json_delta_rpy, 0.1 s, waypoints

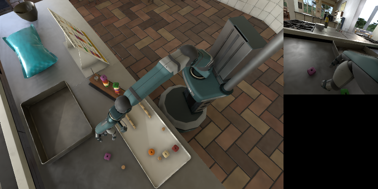R 737 328 80, 5 43 -90, 99 -12 0, 30, tips 15 15 124, 15 78 126, 6 43 74. Camera 583 477 810, -9 -43 -90, -97 23 -1

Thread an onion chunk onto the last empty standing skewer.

{"arm": {"position": {"x": 5.9, "y": 58.7, "z": -21.0}, "rotation": {"roll": 0.2, "pitch": 0.0, "yaw": 1.8}, "grip": 0.32, "thumb": {"thumb_x": 0.1, "thumb_y": 0.1, "thumb_z": 0.0}, "index": {"index_x": 0.0, "index_y": -0.1, "index_z": 0.0}, "middle": {"middle_x": 0.0, "middle_y": 0.1, "middle_z": -0.1}}}
